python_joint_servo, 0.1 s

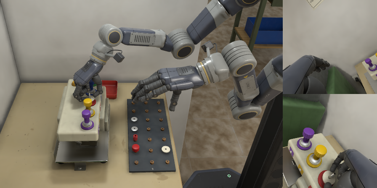R joints 2 47 -21 60 28 -69 -7, 645 -52 959, -6 12 -99, 90 43 0, 14, tips 17 26 107, 17 66 108, 7 45 63, -10 43 56, -22 42 51. L joints -55 28 60 136 -9 -84 -22, 467 191 1138, 47 0 -88, -88 -1 -47, 96, tips 15 12 123, 21 -106 124, 4 -106 125, -13 -107 122, -28 -104 102. Torso joints 667. Base. Camera 610 819 1661, -13 -78 -62, -99 14 4
right.servo_j([0.042, 0.819, -0.371, 1.050, 0.495, -1.200, -0.122])
right.gripper.move(0.014)
right.move_thumb(0.017, 0.026, 0.107)
right.move_index(0.017, 0.066, 0.108)
right.move_middle(0.007, 0.045, 0.063)
right.move_ring(-0.010, 0.043, 0.056)
right.move_little(-0.022, 0.042, 0.051)
left.servo_j([-0.967, 0.497, 1.047, 2.375, -0.161, -1.474, -0.380])
left.gripper.move(0.096)
left.move_thumb(0.015, 0.012, 0.123)
left.move_index(0.021, -0.106, 0.124)
left.move_middle(0.004, -0.106, 0.125)
left.move_ring(-0.013, -0.107, 0.122)
left.move_little(-0.028, -0.104, 0.102)
torso.move(0.667)
base.move(0.000, 0.000, 0.000)

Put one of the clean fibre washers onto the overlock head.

right.servo_j([0.040, 0.810, -0.371, 1.037, 0.494, -1.180, -0.130])
right.gripper.move(0.000)
right.move_thumb(0.016, 0.029, 0.106)
right.move_index(0.018, 0.059, 0.106)
right.move_middle(0.007, 0.044, 0.063)
right.move_ring(-0.010, 0.044, 0.055)
right.move_little(-0.021, 0.041, 0.051)
